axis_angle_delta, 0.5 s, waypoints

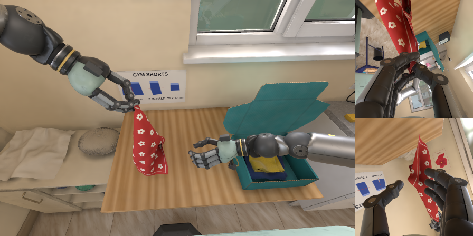R 400 -93 223, 20 88 -43, -91 32 25, 42, tips 0 -30 145, 23 29 147, 0 29 146, -23 29 147. L 437 104 450, -1 -65 -76, 86 -40 33, 0, tips 0 2 144, 23 1 144, 0 -12 150, -23 3 144. Base. Camera 132 -5 721, 66 -4 -75, -6 -100 0

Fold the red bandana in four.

right position: -0.2 -0.4 1.9; rotation: 0.19 0.93 -0.33 23.0; gripper: 3.6; thumb: 0.0 0.3 0.0; index: 0.0 -0.3 0.0; middle: 0.0 -0.2 0.0; ring: 0.0 -0.4 0.0
left position: 0.6 0.6 0.0; rotation: 0.04 -0.65 -0.76 44.6; thumb: 0.0 -0.8 -0.4; index: 0.0 0.1 0.0; middle: 0.0 1.6 -0.6; ring: 0.0 0.0 0.0
base: 0.0 0.0 0.0
